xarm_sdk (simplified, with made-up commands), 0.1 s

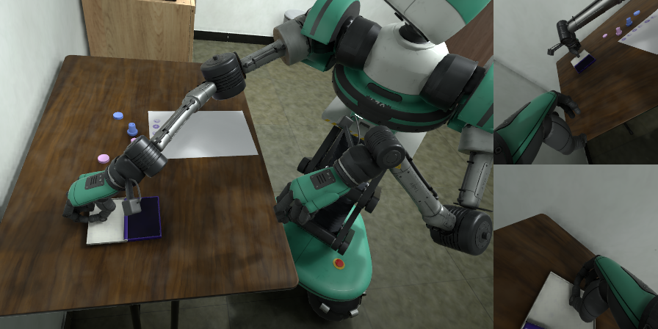R 736 -363 5, 6 -9 -99, 70 -71 10, 0, tips 18 41 105, 19 54 108, 7 45 63, -10 43 56, -22 42 51. L 494 -8 110, 0 0 -100, -75 66 1, 38, tips 15 -20 124, 24 -73 125, 6 -73 125, -10 -40 66, -21 -39 60. Camera 965 86 655, -65 -32 -69, -57 81 16
right.set_servo_cartesian([736.3, -363.4, 5.1, 174.0, 1.1, 44.4])
right.set_gripper_position(0)
right.move_thumb(17.6, 40.7, 105.2)
right.move_index(19.1, 53.6, 107.5)
right.move_middle(6.5, 44.8, 62.5)
right.move_ring(-10.5, 42.7, 56.0)
right.move_little(-22.1, 42.1, 50.8)
left.set_servo_cartesian([494.5, -8.4, 110.1, 179.7, -0.1, -131.7])
left.set_gripper_position(338)
left.move_thumb(15.0, -19.9, 124.2)
left.move_index(23.9, -73.4, 125.4)
left.move_middle(5.8, -72.8, 125.3)
left.move_ring(-9.7, -40.1, 66.4)
left.move_little(-21.5, -39.0, 59.9)

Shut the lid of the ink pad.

right.set_servo_cartesian([736.6, -362.7, 10.8, 168.0, 0.7, 44.8])
right.set_gripper_position(3)
right.move_thumb(18.5, 45.8, 102.5)
right.move_index(20.0, 48.8, 105.0)
right.move_middle(6.5, 44.6, 63.2)
right.move_ring(-10.7, 42.9, 55.8)
right.move_little(-21.7, 42.2, 50.9)
left.set_servo_cartesian([494.1, -8.2, 109.8, 179.7, -0.1, -131.7])
left.set_gripper_position(340)
left.move_thumb(15.1, -19.9, 124.2)
left.move_index(23.8, -73.6, 125.4)
left.move_middle(5.8, -73.0, 125.3)
left.move_ring(-9.8, -40.0, 66.7)
left.move_little(-20.5, -39.0, 59.9)
